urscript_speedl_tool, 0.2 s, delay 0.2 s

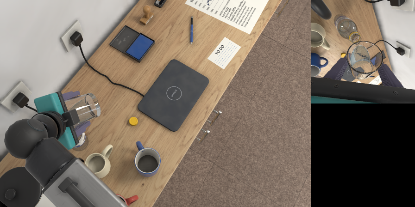R -192 748 271, 12 85 52, -31 -47 83, 77. Camera 978, 2 93 36, 100 -2 0

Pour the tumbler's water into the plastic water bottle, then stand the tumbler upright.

speedl(in_tool([0.000, -0.002, -0.006, -0.05, -0.12, -0.05]), a=5)
rq_move(122)
